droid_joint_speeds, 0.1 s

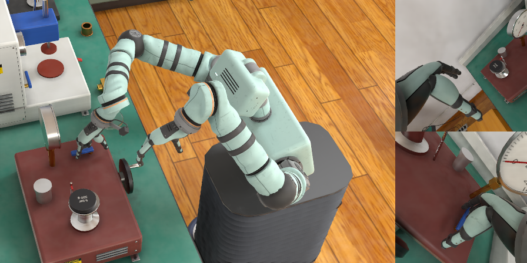R joints 111 59 -70 101 -135 101 -145, 602 -111 122, -14 0 -99, 99 3 -14, 53, tips 13 -6 105, 12 84 105, 6 37 62. L joints 160 68 -83 71 150 -132 87, 519 211 467, 0 0 -100, -100 0 0, 81, tips 13 10 103, 18 -89 104, 3 -89 105. Torso joints 101. Camera 910 1103 1685, -31 -58 -75, -93 36 10

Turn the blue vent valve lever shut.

[0.00, 0.00, 0.00, -0.01, 0.00, -0.01, 0.00, 0.34, 0.000, 0.000, 0.000, 0.000, 0.000, 0.000, 0.000, 0.000, 0.000, -0.01, -0.01, 0.00, -0.01, 0.00, 0.00, 0.00, 0.00, 0.000, 0.000, 0.000, 0.000, 0.000, 0.000, 0.000, 0.000, 0.000, 0.000]
